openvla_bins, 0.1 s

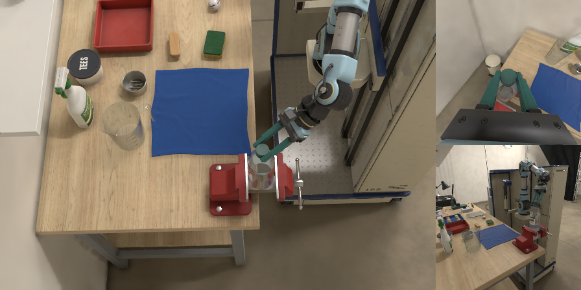R 114 16 1396, -66 56 51, -41 -83 39, 33. Camera 1612, -6 -39 -92

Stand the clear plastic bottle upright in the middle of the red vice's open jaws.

129 131 135 128 128 128 1
